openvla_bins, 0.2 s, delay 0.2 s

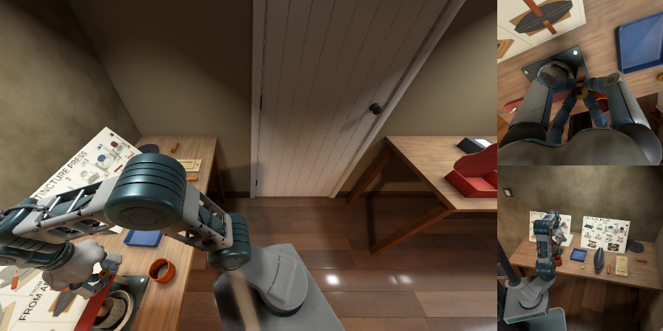R -424 317 486, 0 70 71, 91 -30 29, 23, tips 0 -22 157, 21 0 157, 0 20 157, -21 0 158. Base. Camera 715, 0 -70 -72

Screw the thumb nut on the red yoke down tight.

128 128 128 128 74 73 52 128 126 127 130 128 127 128 130 128 126 128 128 128 128 128
